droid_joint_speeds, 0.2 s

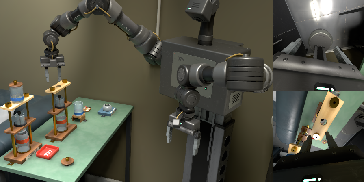R joints 138 18 130 93 29 43 87, 451 -604 331, 0 0 -100, -90 44 0, 46. L joints 109 18 -104 136 -71 7 -153, 364 130 234, 0 0 -100, 0 -100 0, 110. Torso joints 750. Base. Camera 1233 664 853, -69 -62 -37, -68 73 3

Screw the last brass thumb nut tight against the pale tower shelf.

[-0.25, -0.04, 0.09, -0.11, 0.13, -0.11, -0.38, 0.58, 0.00, 0.00, 0.00, 0.01, 0.00, 0.00, 0.01, 0.00, 0.000, 0.000, 0.000, 0.00]
